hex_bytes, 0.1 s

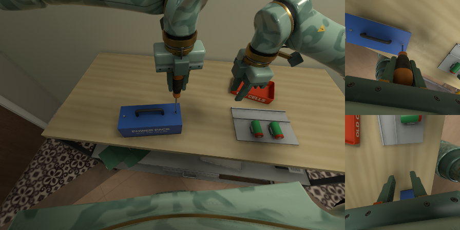R 212 329 298, 0 100 0, 8 0 -100, 34. L 13 284 283, -1 100 1, 99 1 12, 28. Base. Camera 520, 0 84 54, 100 0 0

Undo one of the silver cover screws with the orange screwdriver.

800800800800800800B117FE804800803802521FF9800800800
